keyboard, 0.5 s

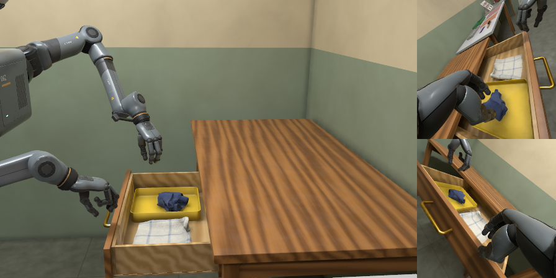R -311 552 1113, 21 97 10, 87 -23 44, 25, tips 17 27 123, 25 68 125, 6 70 124, -13 40 66. L -219 514 1462, 3 100 -1, -66 3 75, 32, tips 17 -23 124, 26 -72 124, 6 -71 124, -13 -40 67. Base. Camera 1376, 0 29 96, 100 -1 0

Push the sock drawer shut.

R> a22 f82 w17 i7 e12 l18 middle 0 -1 1 ring 0 1 0
